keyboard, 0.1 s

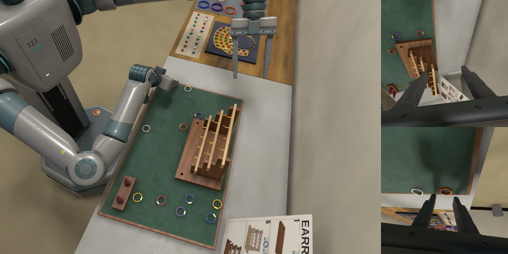R -28 783 730, 35 71 61, -87 0 50, 42. L 233 547 557, 10 82 -56, 97 -20 -11, 82. Base. Camera 828, 6 84 53, 100 -7 0

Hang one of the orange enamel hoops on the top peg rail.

R> f2
